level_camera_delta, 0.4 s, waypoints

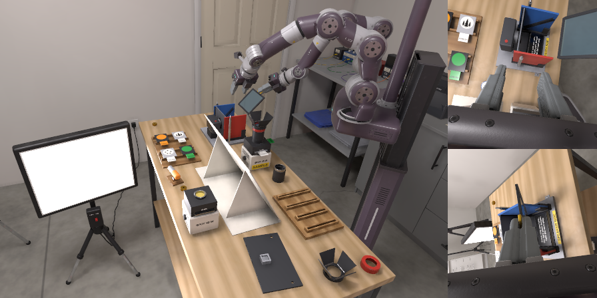R 215 573 1508, -75 58 32, 66 70 27, 3. L 83 490 1286, -22 82 52, 93 0 38, 46. Base. Camera 810, 2 53 85, 100 -4 0

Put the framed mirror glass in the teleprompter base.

R438563477501501500497 L500500500 B500500500
